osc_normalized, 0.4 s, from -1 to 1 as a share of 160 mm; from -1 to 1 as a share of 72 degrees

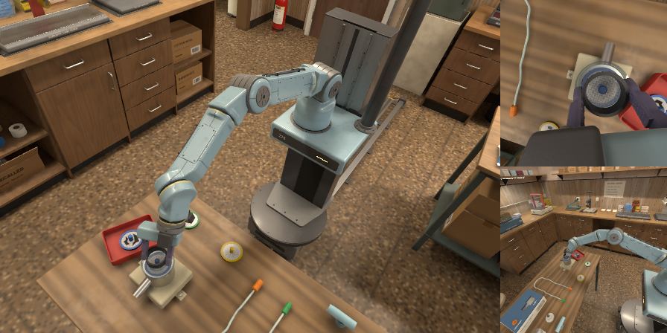R 841 25 928, 46 22 -86, 45 -90 1, 52. Base. Camera 1064 380 1706, -58 -37 -72, -61 79 9

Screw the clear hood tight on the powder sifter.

[0.089, 0.001, -0.002, 0.003, -0.004, -0.450, -0.20, 0.000, 0.000, 0.000]
